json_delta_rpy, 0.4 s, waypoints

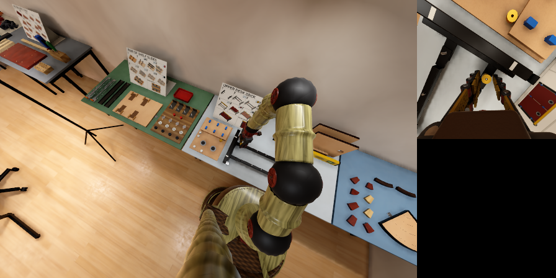R 498 166 66, 0 0 -100, 83 56 0, 32. Base. Camera 32 221 1057, 36 18 -92, 44 -90 0

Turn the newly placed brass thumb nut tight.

{"arm": {"position": {"x": 0.2, "y": 0.5, "z": 0.4}, "rotation": {"roll": -0.4, "pitch": 0.1, "yaw": 56.2}, "grip": 0.00}, "base": {"forward": 0.0, "left": 0.1, "turn_left": 0.0}}
